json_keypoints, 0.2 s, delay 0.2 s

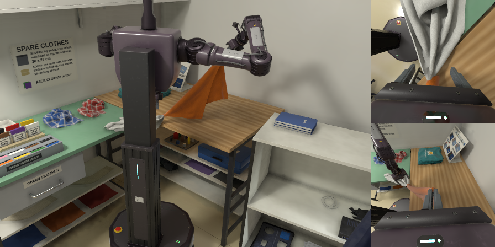R 419 -327 1268, 43 63 -64, 86 -51 6, 3. L 335 71 893, 0 0 -100, 98 18 0, 90. Base. Camera -1353 -512 1661, 88 20 -43, 23 -97 2
{"right": {"points": [367.4, -402.9, 1345.0, 409.2, -321.0, 1267.1, 428.5, -332.6, 1268.5]}, "left": {"points": [335.5, 70.7, 1012.6, 389.3, 80.9, 892.5, 281.2, 60.8, 892.7]}, "base": [0.0, 0.0, 0.000]}

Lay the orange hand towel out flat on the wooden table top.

{"right": {"points": [367.1, -403.0, 1345.3, 410.1, -321.8, 1267.5, 427.3, -332.1, 1268.8]}, "left": {"points": [335.5, 70.3, 980.9, 389.6, 80.5, 860.9, 281.4, 60.2, 860.9]}, "base": [-0.1, 0.0, 0.000]}
